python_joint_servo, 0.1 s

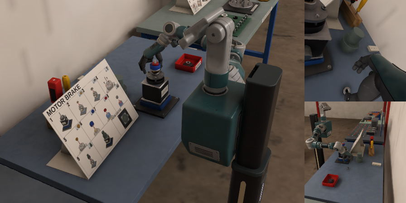R joints 52 75 -45 74 107 -71 -52, 536 -458 849, 1 1 -100, 73 68 1, 58, tips 15 10 124, 24 84 125, 6 83 125, -10 40 66, -21 39 60. Torso joints 571. Base. Camera -276 972 1803, 41 -71 -57, -87 -48 -2
arm.servo_j([0.912, 1.302, -0.779, 1.288, 1.871, -1.235, -0.903])
arm.gripper.move(0.058)
arm.move_thumb(0.015, 0.010, 0.124)
arm.move_index(0.024, 0.084, 0.125)
arm.move_middle(0.006, 0.083, 0.125)
arm.move_ring(-0.010, 0.040, 0.066)
arm.move_little(-0.021, 0.039, 0.060)
torso.move(0.571)
base.move(0.000, 0.000, 0.000)

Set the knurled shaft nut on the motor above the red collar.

arm.servo_j([0.931, 1.252, -0.855, 1.161, 1.889, -1.189, -0.994])
arm.gripper.move(0.059)
torso.move(0.569)
